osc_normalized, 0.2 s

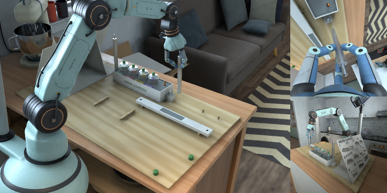R 571 -175 215, 17 -18 -97, 64 -73 25, 14, tips 0 -16 146, 13 7 146, -13 7 146. Base. Camera -557 -840 889, 67 51 -54, 60 -80 0

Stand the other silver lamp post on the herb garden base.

[-0.003, 0.187, 0.019, 0.007, 0.006, 0.000, 0.99, 0.000, 0.000, 0.000, 0.000, 0.000, 0.000, 0.000, 0.000, 0.000, 0.000, 0.000, 0.000]
